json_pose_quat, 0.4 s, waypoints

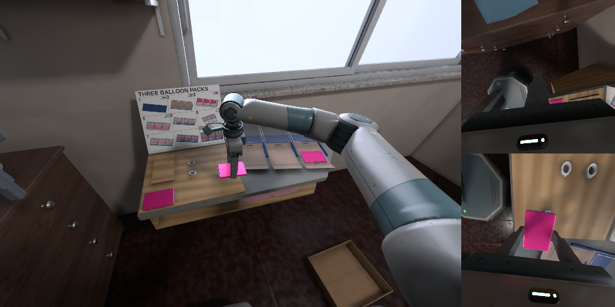R 609 -95 72, 0 0 -100, 100 0 0, 75. L 468 468 212, 0 0 -100, 100 0 0, 0. Base. Head -9 40. Camera 139 -12 558, 75 -12 -65, -16 -99 0
{"right": {"position": [0.609, -0.095, 0.072], "rotation": [0.000, 0.706, 0.708, 0.000], "gripper": 0.075}, "left": {"position": [0.468, 0.468, 0.212], "rotation": [0.002, 0.708, 0.707, 0.000], "gripper": 0.000}, "base": [0.000, 0.000, 0.000], "head": [-0.161, 0.706]}

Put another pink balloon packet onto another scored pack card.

{"right": {"position": [0.659, -0.251, 0.071], "rotation": [0.000, 0.734, 0.679, -0.004], "gripper": 0.069}}
